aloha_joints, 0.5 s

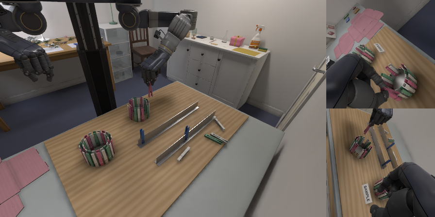R joints 68 94 -72 109 116 -71 -26, 404 -168 251, 0 0 -100, 36 93 0, 14, tips 15 26 124, 15 68 125, 7 44 74, -10 41 66, -21 39 59. L joints 69 90 -89 104 119 -64 -50, 414 186 168, 0 -3 -100, -19 98 -3, 0, tips 15 -38 123, 17 -54 125, 7 -45 63, -10 -42 56, -22 -41 51. Torso joints 595. Base. Camera 942 -14 473, -70 36 -61, 42 90 4
[1.197, 1.571, -1.545, 1.814, 2.080, -1.122, -0.873, 0.00, 0.015, -0.038, 0.123, 0.017, -0.054, 0.125, 0.007, -0.045, 0.063, -0.010, -0.042, 0.056, -0.022, -0.041, 0.051, 1.180, 1.646, -1.258, 1.902, 2.024, -1.248, -0.447, 0.15, 0.015, 0.026, 0.124, 0.015, 0.068, 0.125, 0.007, 0.044, 0.074, -0.010, 0.041, 0.066, -0.021, 0.039, 0.059, 0.595, 0.000, 0.000, 0.000]

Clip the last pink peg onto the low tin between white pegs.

[1.007, 1.519, -1.521, 1.603, 2.152, -1.333, -1.184, 0.00, 0.017, -0.053, 0.118, 0.019, -0.040, 0.119, 0.007, -0.045, 0.063, -0.010, -0.042, 0.057, -0.021, -0.041, 0.052, 1.182, 1.637, -1.270, 1.909, 2.013, -1.239, -0.450, 0.15, 0.015, 0.027, 0.124, 0.014, 0.068, 0.125, 0.006, 0.044, 0.074, -0.010, 0.041, 0.065, -0.021, 0.039, 0.059, 0.600, 0.000, 0.000, 0.000]
